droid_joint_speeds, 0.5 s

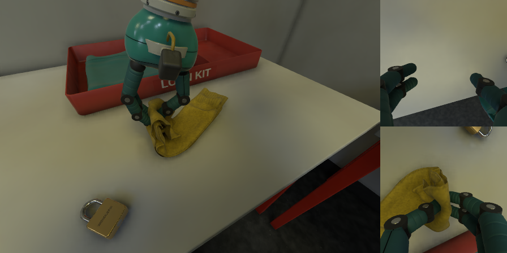R joints 100 64 -111 126 75 -42 23, 368 -137 872, 12 24 -96, 43 86 27, 3, tips 0 -9 143, 12 11 145, -12 10 145. L joints 60 64 -38 118 82 -97 119, 425 219 987, 15 -10 -98, -52 -85 1, 78, tips 0 48 146, 12 -47 147, -12 -47 147. Torso joints 487. Base. Head -40 45. Camera 170 -52 1046, 54 -46 -71, -64 -77 0

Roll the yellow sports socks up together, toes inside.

[-0.16, 0.45, -0.21, 0.09, 0.03, 0.69, -0.76, 1.00, 0.000, 0.000, 0.000, 0.000, 0.000, 0.000, 0.000, 0.000, 0.000, 0.00, 0.00, 0.00, 0.00, 0.00, 0.00, 0.00, 0.38, 0.000, 0.000, 0.000, 0.000, 0.000, 0.000, 0.000, 0.000, 0.000, -0.001, 0.000, 0.000, 0.000, 0.00, 0.00]
